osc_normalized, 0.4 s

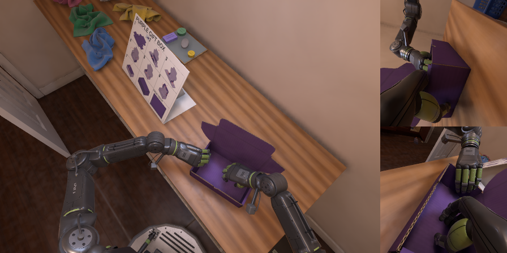R 492 -48 778, 1 1 -100, 3 100 1, 26, tips 15 27 124, 21 68 125, 4 68 125, -13 68 121, -27 70 109. L 512 109 791, 62 -26 -74, 16 96 -21, 11, tips 15 -37 123, 21 -64 125, 3 -63 125, -13 -62 121, -27 -63 109. Base. Camera 233 -17 1666, 38 25 -89, 56 -83 0

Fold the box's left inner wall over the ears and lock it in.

[0.000, 0.003, 0.000, 0.000, 0.000, 0.000, 0.43, -0.001, -0.007, 0.000, -0.008, 0.001, -0.002, 0.000, 0.000, 0.000, 0.000, 0.000, 0.000, 0.000, 0.000, 0.000, -0.035, -0.007, -0.021, 0.219, 0.300, 0.099, 0.75, 0.000, 0.000, 0.000, 0.000, -0.010, 0.000, 0.000, -0.010, 0.000, 0.000, -0.010, 0.000, 0.000, -0.010, 0.000, 0.000, 0.000, 0.000]
